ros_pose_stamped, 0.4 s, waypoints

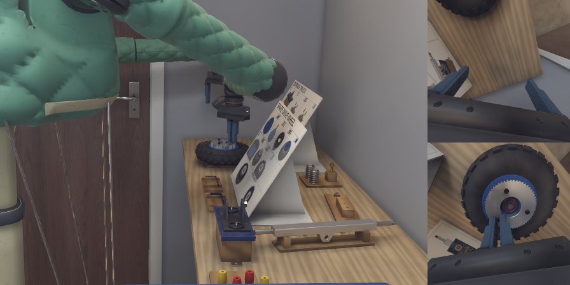R 792 274 93, 0 0 -100, -37 93 0, 7. L 887 488 181, 0 0 -100, -41 91 0, 110. Base. Camera -413 -1347 591, 55 80 -25, 83 -56 3
right_pose: {position: {x: 0.7915, y: 0.2736, z: 0.0931}, orientation: {x: 0.186, y: -0.982, z: 0.002, w: 0.001}}
right_gripper: {position: 0.0067}
left_pose: {position: {x: 0.8866, y: 0.4882, z: 0.1812}, orientation: {x: -0.212, y: 0.977, z: 0.000, w: 0.001}}
left_gripper: {position: 0.1100}
base: {forward: 0.0000, left: 0.0000, turn_left: 0.000}

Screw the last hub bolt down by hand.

right_pose: {position: {x: 0.7907, y: 0.2740, z: 0.0931}, orientation: {x: -0.221, y: -0.975, z: 0.003, w: 0.002}}
right_gripper: {position: 0.0002}
left_pose: {position: {x: 0.8864, y: 0.4881, z: 0.1815}, orientation: {x: -0.212, y: 0.977, z: 0.000, w: 0.001}}
